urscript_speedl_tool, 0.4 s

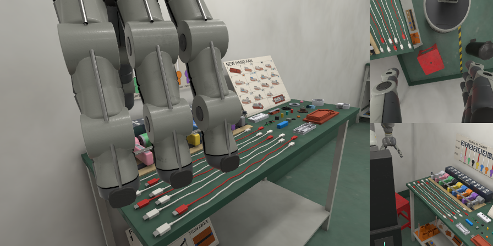R -46 50 188, 0 100 0, 40 0 -92, 152, tips 0 -92 176, 30 90 178, 0 90 178, -30 90 178. Base. Camera 341, -2 33 94, 100 7 0

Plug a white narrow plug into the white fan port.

speedl(in_tool([0.000, 0.000, 0.000, 0.00, 0.00, 0.00]), a=5)
rq_move(0)
set_thumb([0.000, 0.000, 0.000])
set_index([0.000, 0.000, 0.000])
set_middle([0.000, 0.000, 0.000])
set_ring([0.000, 0.000, 0.000])
set_base([0.000, 0.000, -0.614])
